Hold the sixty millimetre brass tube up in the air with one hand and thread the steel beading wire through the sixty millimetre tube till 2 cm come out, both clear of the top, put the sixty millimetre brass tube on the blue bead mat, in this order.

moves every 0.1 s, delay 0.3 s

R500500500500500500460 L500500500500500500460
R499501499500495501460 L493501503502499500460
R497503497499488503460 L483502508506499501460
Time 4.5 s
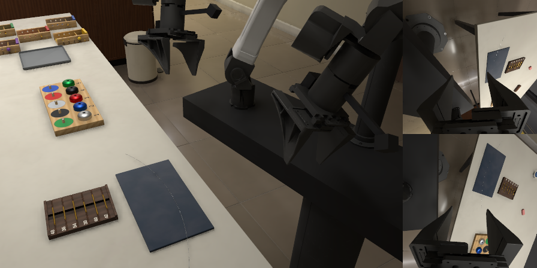C534 R489591445497593463424473441075 L545600376461591513417471452075

R494506495498480506500 L474502512508498502500
R491508493497473508500 L471503512509498502500
R490509491496469509500 L470503512510498502500
R491510490496468509500 L472503512510498502500
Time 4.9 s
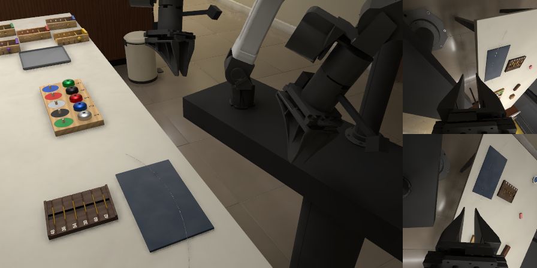C534 R488592444498592462431471433022 L541600378460590517418474450026

R491510490496467510500 L471503513510498502500
R491510490495467510500 L469504513509498502500
R491511490494468510500 L468504512509498502500
R491511491494468510500 L468504512509498501500
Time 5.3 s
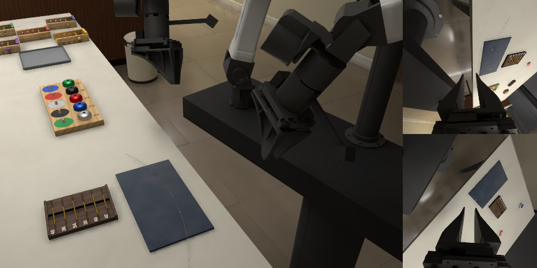C534 R485596441505591458468462413022 L530602383458586527420479444026

R491511491493468511500 L469503512510499501500
R491511490493469511500 L469503512510499502500
R491512490492469511500 L469503512509499502500
R492511490492469511500 L469503512509499502500
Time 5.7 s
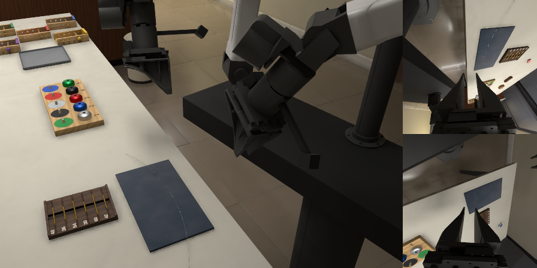C534 R481600438512588455520453414022 L516603389455581538421485440026

R492510491491469511500 L469502512509499501500
R491510490491469511500 L469502512509500501500
R490510490490470511500 L469502513509500501500
R490510490490470511500 L471504513509500502500
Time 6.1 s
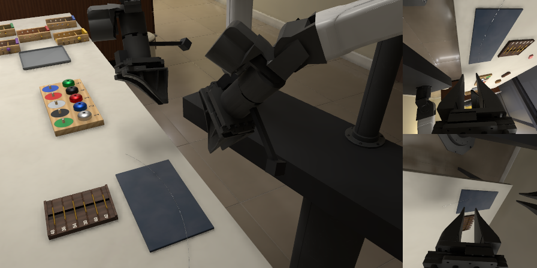C534 R478605434519586452560451437022 L505604394453575548423491437026

R490510490489470512500 L471504513508500502500
R490510490489470512500 L471505513508500501500
R491510491488470512500 L471505513508500501500
R490511490487470512500 L472508513508500501500
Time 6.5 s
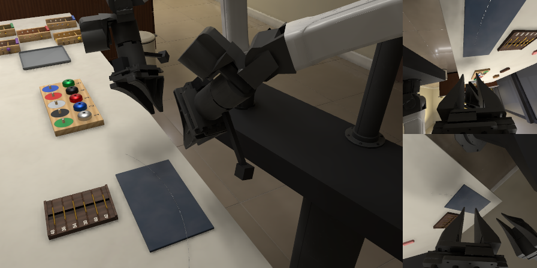C534 R475608431526583451584456469022 L495605399452568555423496437026

R490511490487471512500 L473512511507501501500
R490510490487471511500 L476518509
R491510491487472511500 L481521507502500500500
R492510491487474511500 L486521503
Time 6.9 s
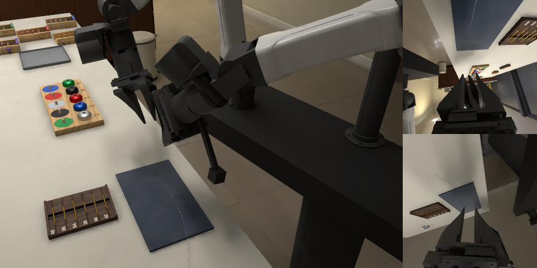C534 R471613428533580450594470513022 L484607404451561562422502437026

R492515491489479508500 L491515500
R489522490492485505500
R489525489495491503500
R490522490
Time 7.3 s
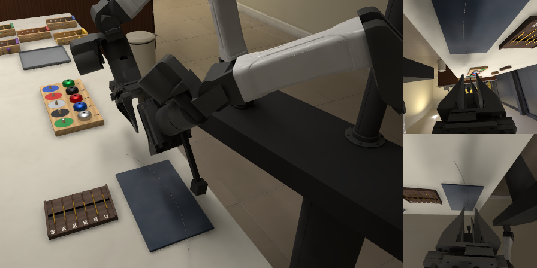C534 R467617425539577449585491553022 L477615406451560564422503437026

R493514493
R496507496
hold
hold
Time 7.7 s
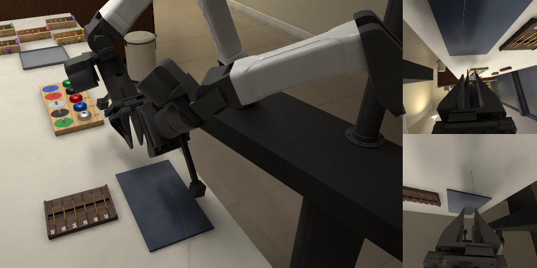C534 R464625422541576450580496559022 L477615407451560564422503437026

hold
R504506496500500500500
R508512494501500500500
R512517493
R512517494502500499500
R509518496
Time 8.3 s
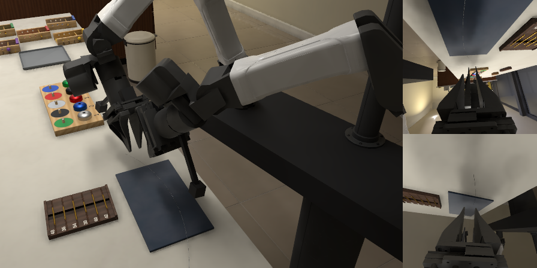C534 R464628421541576450580496559022 L477615407451560564422503437026

R506519497
R503518500
R502515501
R503513501
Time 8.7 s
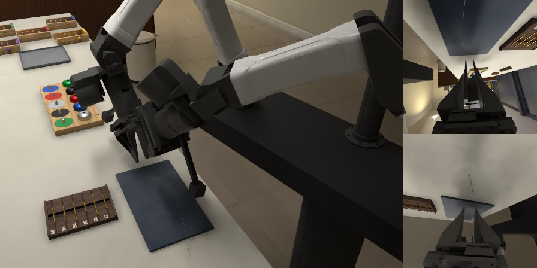C534 R467634418541577451580495559022 L477615407451560564422503437026

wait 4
R503507503
R504503505
R503503508
R501505511
R501509510
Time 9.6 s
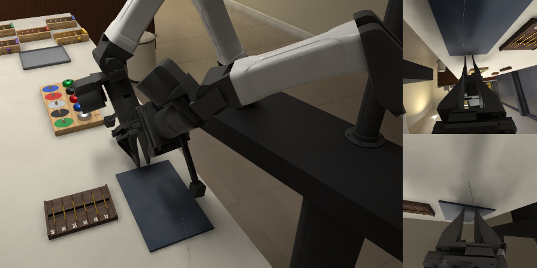C534 R467635419541577450581495559022 L477615407451560564422503437026

R501511507
R502512506
hold
hold
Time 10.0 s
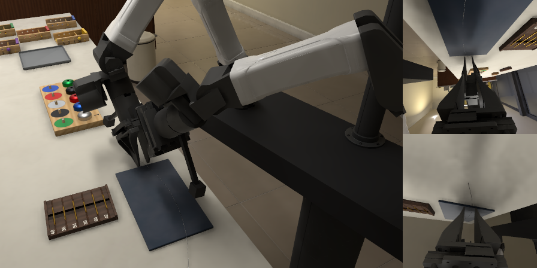C534 R467636420541576449580497560022 L477615407451560564422503437026

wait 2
R502503507
R502496508
R500492509
R497490508502500501500
R495495504
R496501501
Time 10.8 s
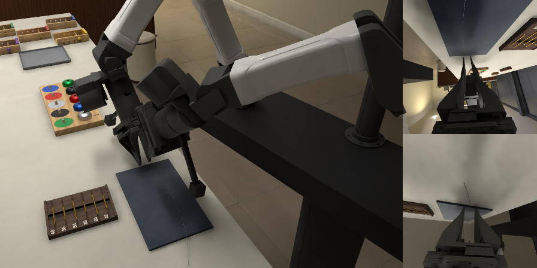C534 R468635422543576451580493559022 L477615407451560564422503437026

R498507500
R500511501
R501513502
R501512502
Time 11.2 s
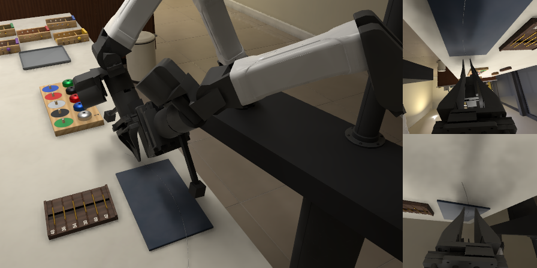C534 R467634422542577451580494559022 L477615407451560564422503437026

hold
R501508502
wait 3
R501508502501500500478
hold
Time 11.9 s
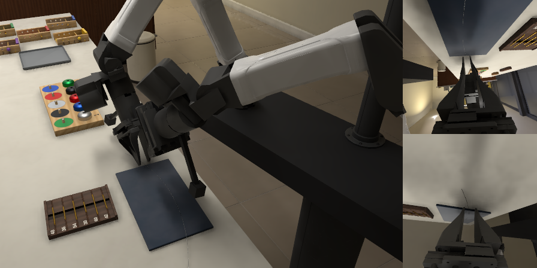C534 R467637422541577451580495559022 L477615407451560564422503437026

hold
hold
hold
hold
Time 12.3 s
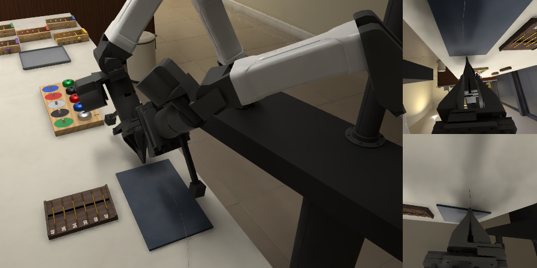C534 R467637422541577451581495559000 L477615407451560564422503437026

R502502502
R502492502
R501481502499500499500
R499471500497500498500
R498470497495500498500
R498474497495500498500
R499482498496500498500
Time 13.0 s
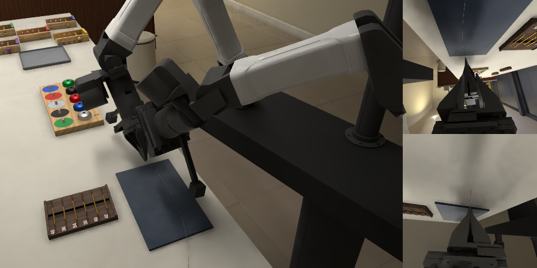C534 R468632423543576451580493559000 L477615407451560564422503437026

R499490499
hold
hold
hold
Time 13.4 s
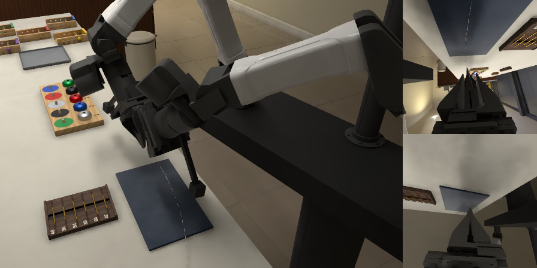C534 R468624422545572447580494560000 L477615407451560564422503437026

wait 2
L497505507501502498500
L496508513501504497500
L496512514500504496500
L498514514500504496500
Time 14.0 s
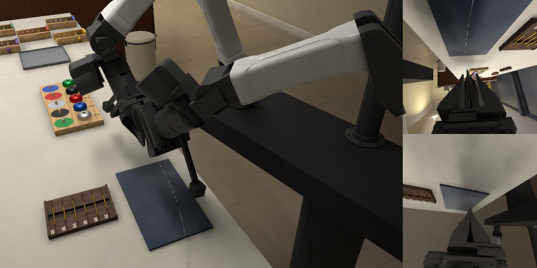C534 R468624422546571447580493560000 L477615407452560564422503438026

L498516511
L498516506
L500512503
L500506502500501500500
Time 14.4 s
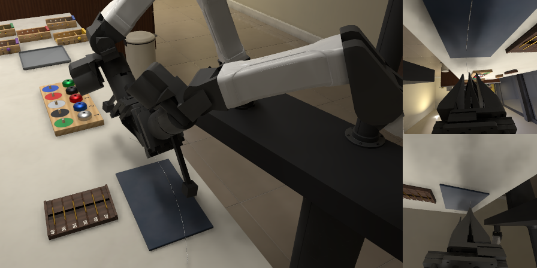C534 R468624422546571447580493560000 L475620412457561566419507442026

hold
L500502502
hold
hold
L500502502500501500474
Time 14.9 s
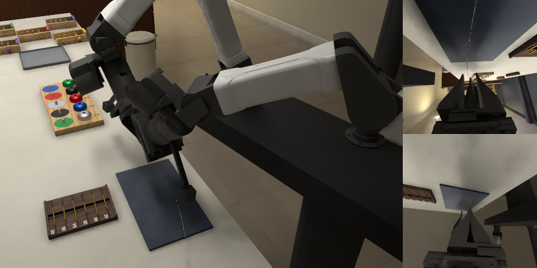C534 R468624422546571447580493560000 L474623413458562566419507442026

hold
hold
hold
hold
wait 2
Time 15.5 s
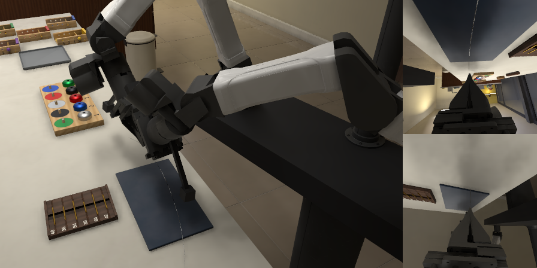C534 R468624422546571447580494560000 L474622413458562566419507442000

hold
hold
R499497499499500500520
hold
hold
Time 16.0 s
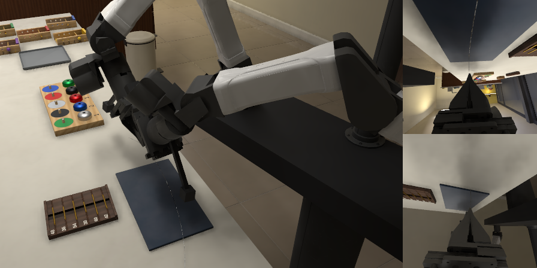C534 R468624422546571447580494560000 L474622413458562566419507442000

hold
hold
hold
hold
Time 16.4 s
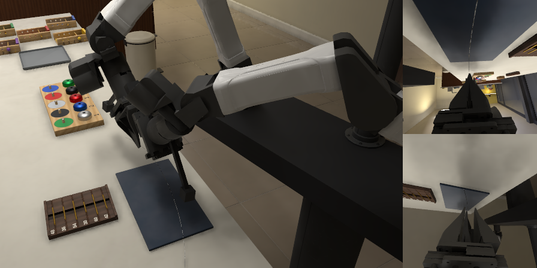C534 R468624422546571447580493560020 L474622413458562566419507442000

R496491498
R491480496500501501500
R479476486501504501500
R467480475502507502500
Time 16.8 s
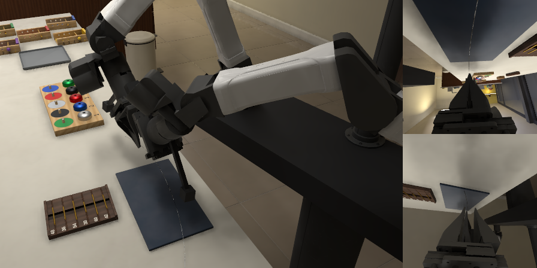C534 R468623422546571447580493560020 L474622413458562566419507442000

R465488463502508502500 L502496500
R472495455503509502500 L504487497
R480501449503510501500 L507472494501500500500
R486504446503510502500 L509456489501499501500
